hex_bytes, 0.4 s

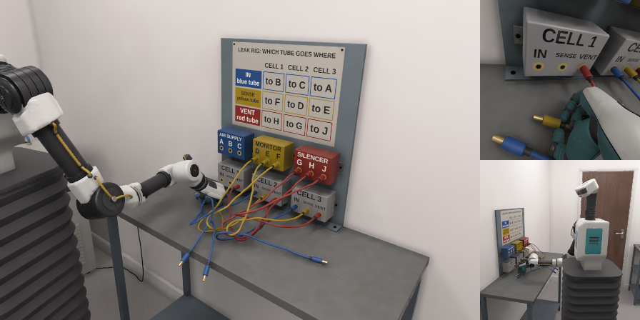R -96 641 1212, -9 94 33, 96 -1 29, 3, tips 18 34 105, 18 61 107, 7 44 69, -10 41 61, -21 40 55. Base. Camera 636, 0 36 93, 100 -1 0

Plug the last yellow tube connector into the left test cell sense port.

7EB8087F683C81379AF3C8008008008008008008007FF8108017FF80F7FC802812800800800
